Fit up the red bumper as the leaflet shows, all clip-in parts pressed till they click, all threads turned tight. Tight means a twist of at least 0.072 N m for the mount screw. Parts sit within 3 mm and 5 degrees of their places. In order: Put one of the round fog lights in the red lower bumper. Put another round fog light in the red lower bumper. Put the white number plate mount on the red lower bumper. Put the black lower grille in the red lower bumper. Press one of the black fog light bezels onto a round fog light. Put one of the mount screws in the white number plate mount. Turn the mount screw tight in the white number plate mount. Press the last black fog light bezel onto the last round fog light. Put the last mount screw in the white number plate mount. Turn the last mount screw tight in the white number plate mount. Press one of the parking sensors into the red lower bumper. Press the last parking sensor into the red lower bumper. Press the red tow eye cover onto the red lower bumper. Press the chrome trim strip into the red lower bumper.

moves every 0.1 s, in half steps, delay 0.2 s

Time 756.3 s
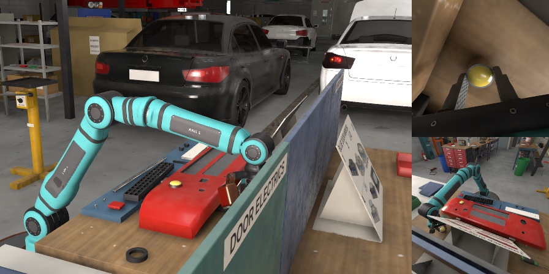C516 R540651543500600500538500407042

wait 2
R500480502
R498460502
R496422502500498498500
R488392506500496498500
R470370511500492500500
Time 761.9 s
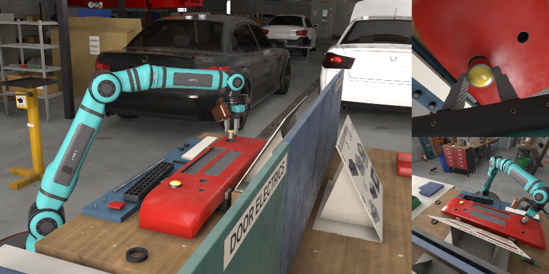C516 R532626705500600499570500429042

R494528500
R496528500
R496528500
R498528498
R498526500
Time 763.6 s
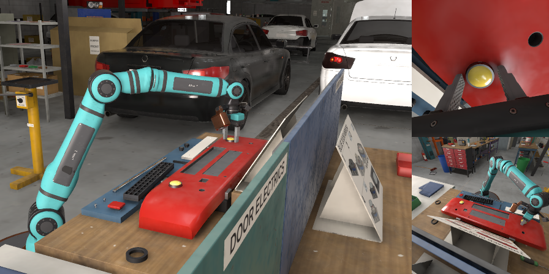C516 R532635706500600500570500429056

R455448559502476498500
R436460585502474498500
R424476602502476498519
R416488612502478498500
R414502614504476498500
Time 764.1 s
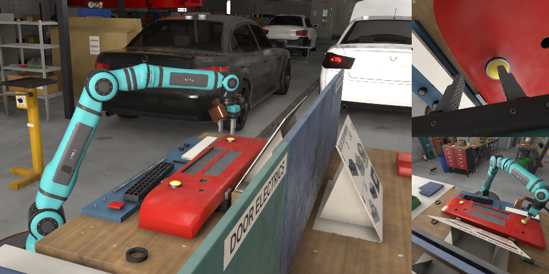C516 R526628714501600500578500437057

R416520614504474498500
R424538600504472498500
R440556581504470498500
R459562553504474498500
R477552528
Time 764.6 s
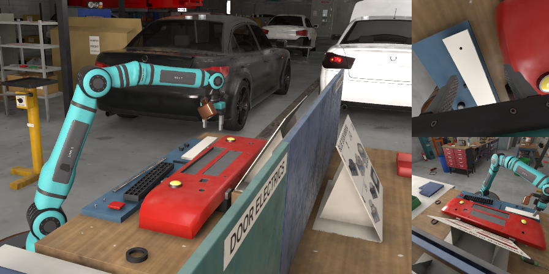C516 R511630736502600502587499451075

R488534512502490500500
R494516502
hold
hold
hold
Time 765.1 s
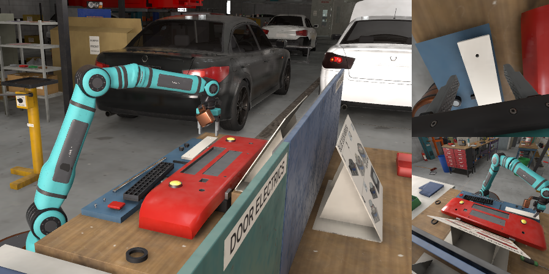C516 R507639741502600504592500460075

hold
R492498486
R485498468
R471496437
R460498411
R454506397
R454522397
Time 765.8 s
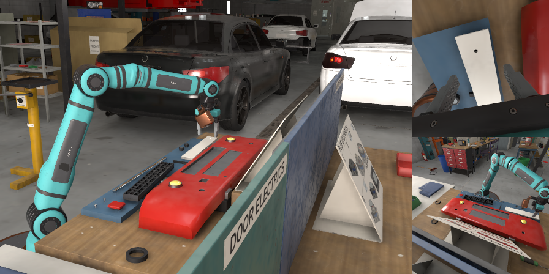C516 R506640737502600504592500460075

R466538421
R475548449
R487544476
R492532490
R496516496
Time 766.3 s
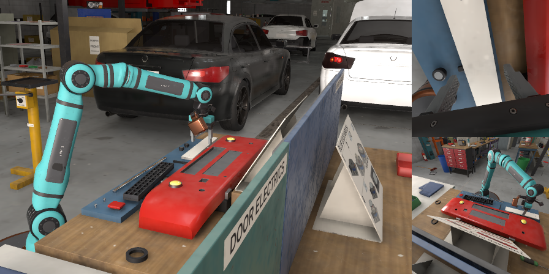C516 R498644721502600504592500460075

hold
hold
R498498500500500498460
R498498500500500498460
R498498500500500500460
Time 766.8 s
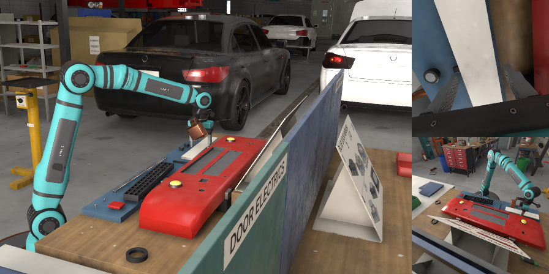C516 R498649719502600504592500460075

R498498500500500500490
R498498498502500500490
R498498498500500500490
hold
hold
hold
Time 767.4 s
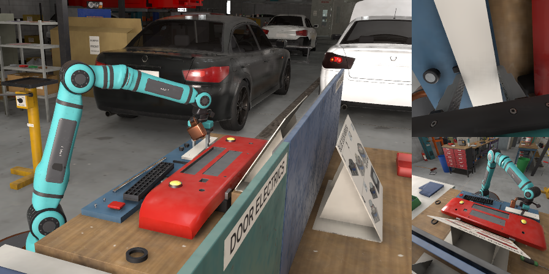C516 R498649719502600504592500460055

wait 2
R496480500
R498460498
R498424492
R502396480
R509384454
R518386424498500500500
R526410395
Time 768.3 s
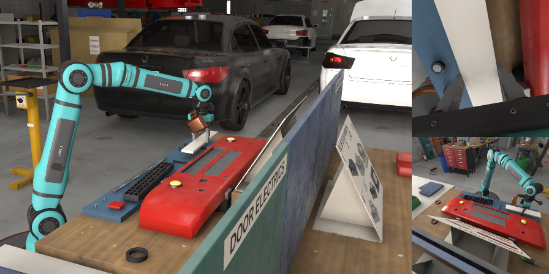C516 R498638718502600504592500460055

R533434373
R535460359498498500500
R537478353
R537490349
R537496349496500500500
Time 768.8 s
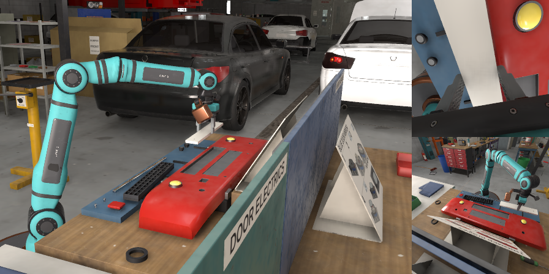C516 R504624697501600503592500461055

R537498347
R537498347496500502500
R537498347
R537498347
R537502349496500500500
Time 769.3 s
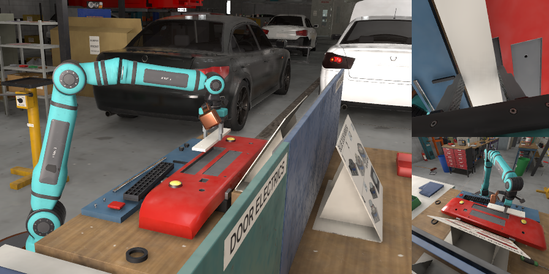C516 R511623668501600502592500461055

R537510351
R535524365
R529538385
R520540420
R509536454498500500500
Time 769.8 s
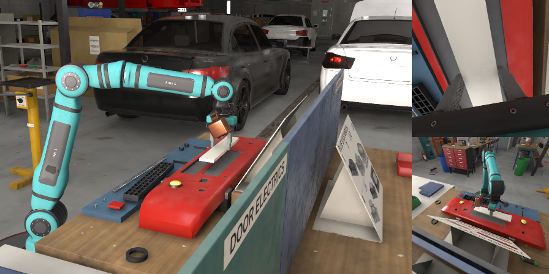C516 R518626641500600501592500461055

R502522480
hold
hold
hold
R498498500
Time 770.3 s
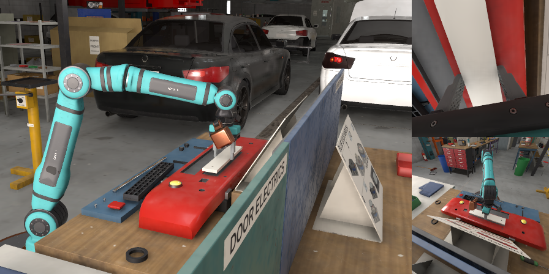C516 R520631633500600500592500461055

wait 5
R498498500
hold
hold
R496506500
R496514500498498500500
R496520500
R498520500
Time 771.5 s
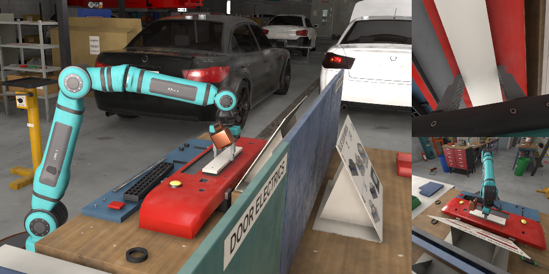C516 R520632633500600500592500461055

hold
hold
hold
R496502498500500500500
hold
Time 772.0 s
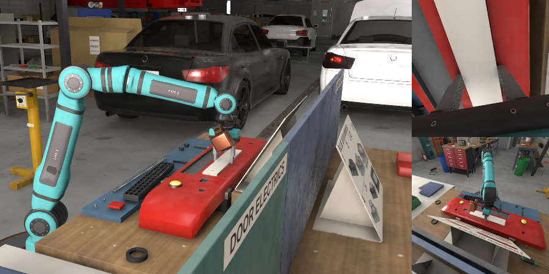C516 R520635633500600500592500462055

hold
R496502498500500500514
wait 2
R498502500
R498498500
R498484500
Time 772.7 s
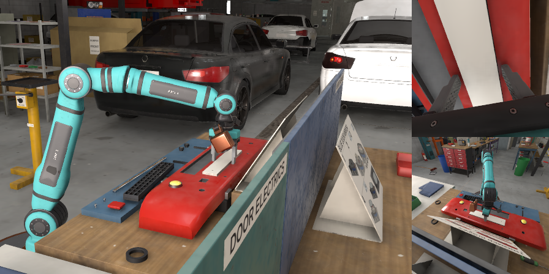C516 R520635633500600500592500462069

R494468498
R466452491500498500500
R434444481500496500500
R397454472500494500500
R373466465500494498506
R361482461
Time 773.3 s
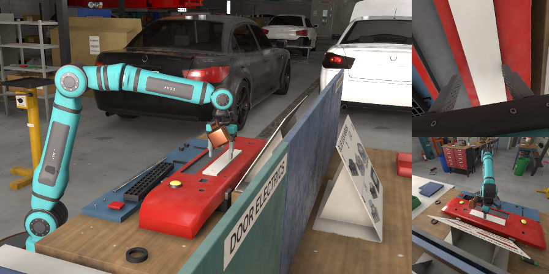C516 R515629632500600500593500463069

R355490459500496500500
R353494457
R353496459498496500500
R353498457498496500500
R353500459
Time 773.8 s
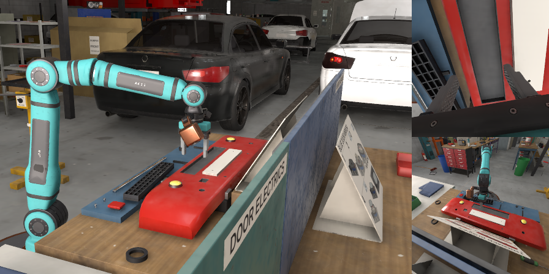C516 R489626625500600500594500465075

R355508459500496502500
R359520461500496502500
R377538465500494500500
R401552474498494500500
R436552483
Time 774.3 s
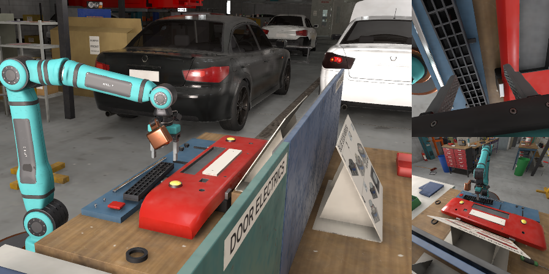C516 R462628617501600500595499468075

R464542491
R486524496
hold
hold
hold
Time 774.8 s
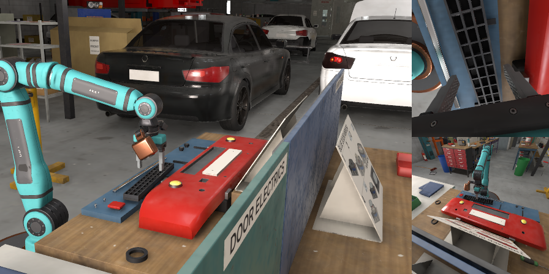C516 R452637614501600499595499470075

hold
R498512500502498500500
R498528500
R500542500
R500548500
R500542500
R498532500
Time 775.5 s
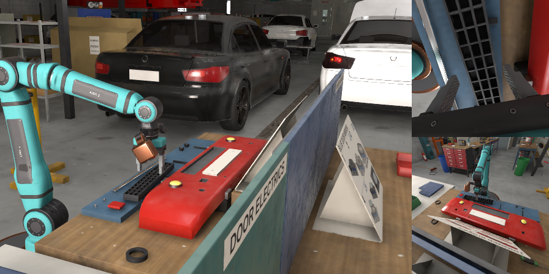C516 R452640614500600500596499471075

hold
R498508502
hold
R498500502500500500460
R498498500500500500460
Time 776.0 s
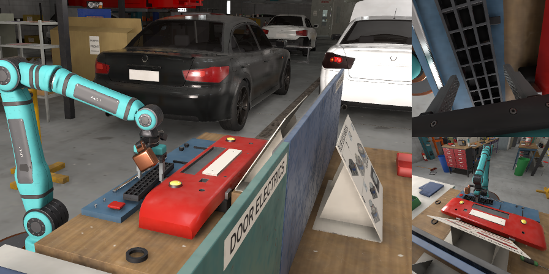C516 R452646614500600500596500471075

R498498500500500500460
R498498500500500500490
R498498500500500500490
R498498500500500500490
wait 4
R498480500
R500460502
R508424506500502500500
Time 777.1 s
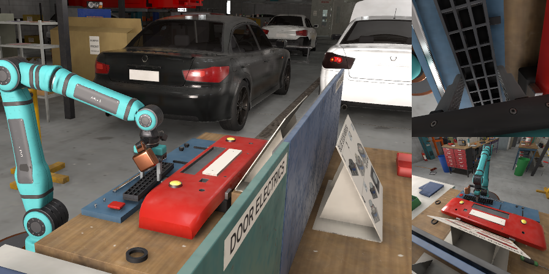C516 R452646614500600500596500471055

R522398512500504500500
R549388527500506500500
R577396542500508500500
R603420558
R621446567500506500500
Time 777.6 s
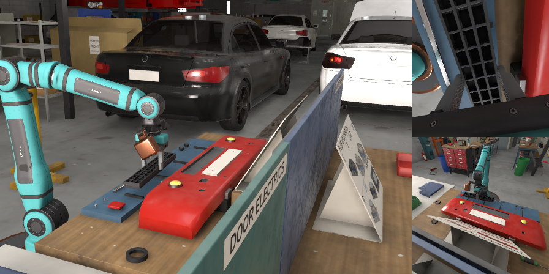C516 R454634615500600500595500469055

R630470573502504500500
R634486575502506500500
R636498577
R634508575500504498500
R623520569500504498500
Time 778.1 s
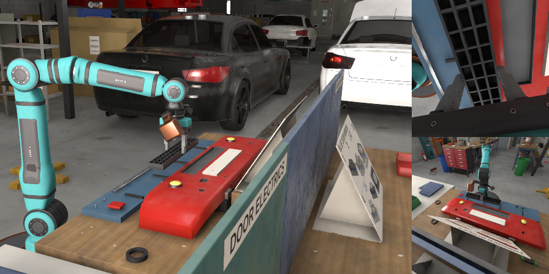C516 R477623627500600500594500466055

R605532560500506498500
R571536542
R542532523
R516520508
hold
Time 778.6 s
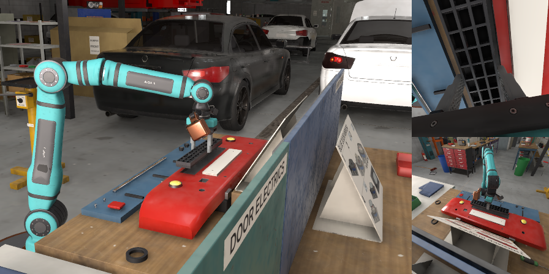C516 R500627640499600499593500462055

hold
hold
hold
hold
R498506500
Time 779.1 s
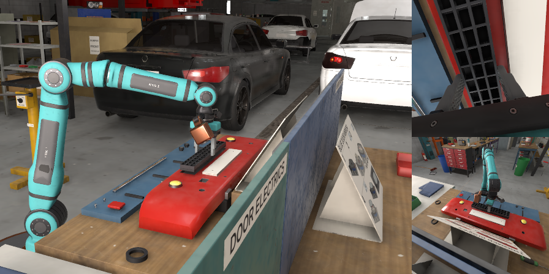C516 R502630641500600499592500462055

R498514500
R498520500
R498522500
R498520500
R498518500
hold
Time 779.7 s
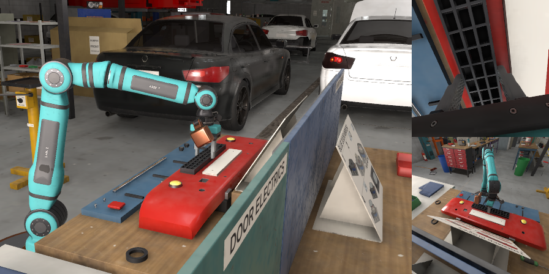C516 R502634641500600500592500462055

R498504498
hold
hold
R498502498500500500514
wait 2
R496502500
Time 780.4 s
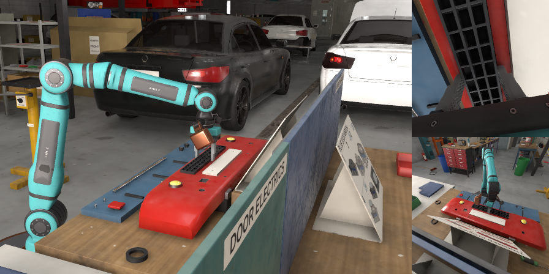C516 R502635641500600500592500462062

R496494500
R496478500
R498464492500492498500
R500452478500480498500
R505454448500466500500
R510462412500458500500
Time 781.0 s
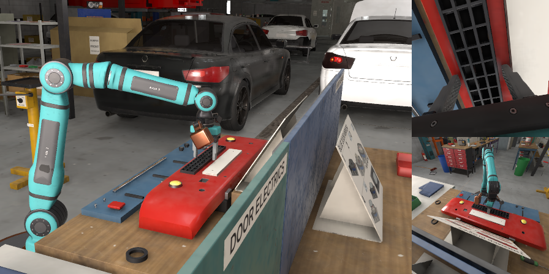C516 R502634641500600500593500462069

R515472380500458500511
R515480360500460500500
R515488352498462500500
R517492348498460500500
R517496348498458500500
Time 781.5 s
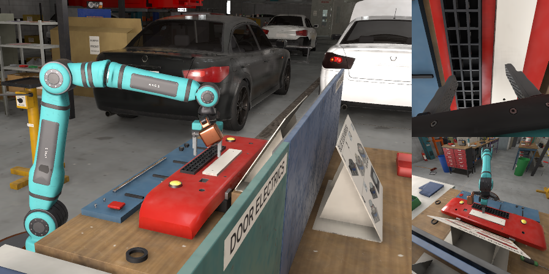C516 R504627625500600500599500486080

R517498346500456500500
R517498346500456500500
R517498346498456498500
R517498346498456498500
R517496348498454498500
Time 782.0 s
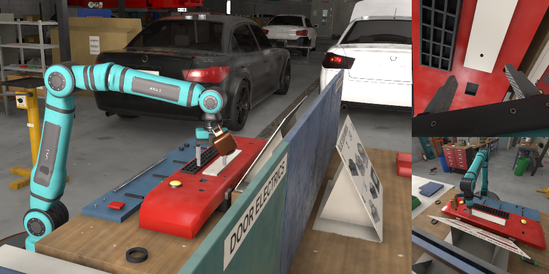C516 R508626597500600501599500513080

R517498348498454500500
R517498348498454500500
R517498348498456500500
R517498348500456500500
R517498348500456500500
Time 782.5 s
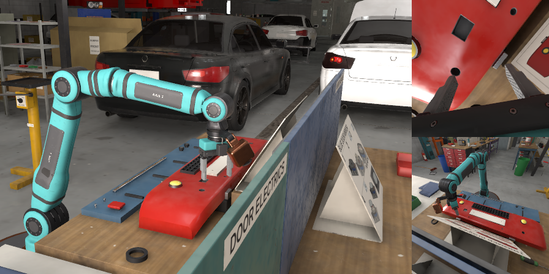C516 R511626568500600500591500542080

R517500348500456500500
R517508350498454500500
R517520356498452500500
R515538370498450500500
R512560388498450500500
